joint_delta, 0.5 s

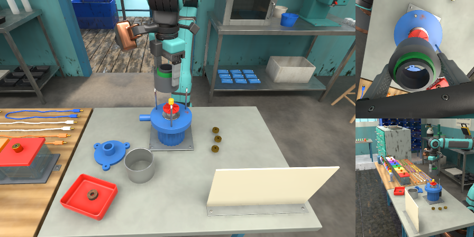R joints 11 -25 111 -1 94 43, 384 -66 277, 0 -1 -100, 81 58 -1, 78. Camera 927 -59 582, -75 4 -66, 4 100 2

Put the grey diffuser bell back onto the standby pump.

R480497545506457577492
